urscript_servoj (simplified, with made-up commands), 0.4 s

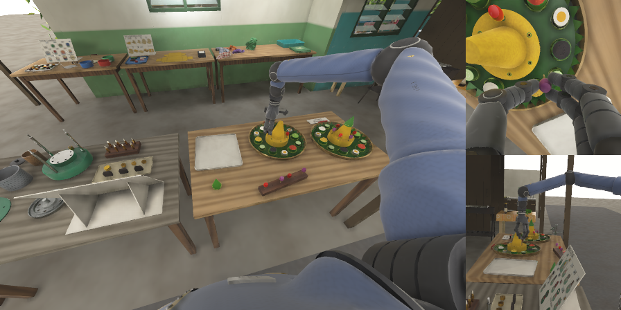R joints 102 42 -119 77 -71 14 -19, 882 -438 922, -1 1 -100, -80 60 1, 10, tips 0 -17 176, 15 17 178, -15 14 177. Torso joints 730. Base. Camera 132 -22 1549, 68 -16 -72, -23 -97 0
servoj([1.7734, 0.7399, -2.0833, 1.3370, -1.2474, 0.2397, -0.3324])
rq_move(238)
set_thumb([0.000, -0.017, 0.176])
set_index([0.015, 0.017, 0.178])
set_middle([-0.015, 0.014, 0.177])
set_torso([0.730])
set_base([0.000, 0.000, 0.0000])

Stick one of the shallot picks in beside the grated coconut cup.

servoj([1.7286, 0.6284, -2.1103, 1.0400, -1.2476, 0.3330, -0.3808])
rq_move(255)
set_thumb([0.000, -0.006, 0.171])
set_index([0.015, 0.007, 0.174])
set_middle([-0.015, 0.007, 0.175])
set_base([0.000, 0.000, -0.0004])
